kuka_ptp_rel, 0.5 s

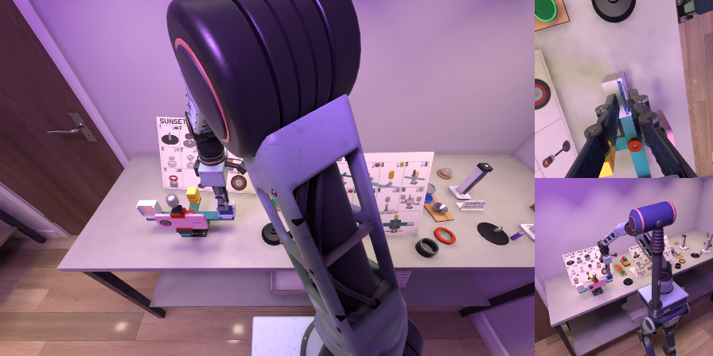R joints -53 25 -22 106 11 50 115, 410 272 167, 1 0 -100, -100 -2 -1, 17. Torso joints 407. Base. Head 0 46. Camera 1 135 694, 70 0 -72, 0 -100 0

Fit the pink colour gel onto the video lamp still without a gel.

PTP_REL {A1 2.92, A2 -1.62, A3 -1.17, A4 -3.72, A5 -0.90, A6 5.34, A7 -2.64}
GRIP(17.0)
